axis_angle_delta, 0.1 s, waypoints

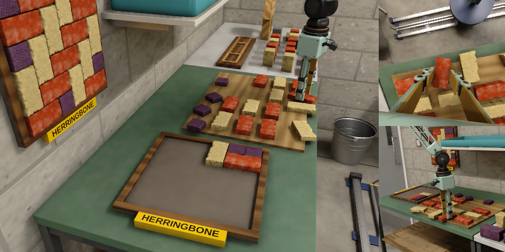R 565 -456 50, 0 0 -100, 33 94 0, 51. Base. Camera 621 846 622, 27 -81 -52, -95 -32 1

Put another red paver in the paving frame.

position: 0.0 0.0 0.3; rotation: -0.26 -0.04 -0.96 0.8; gripper: 4.0
base: 0.0 0.0 0.0
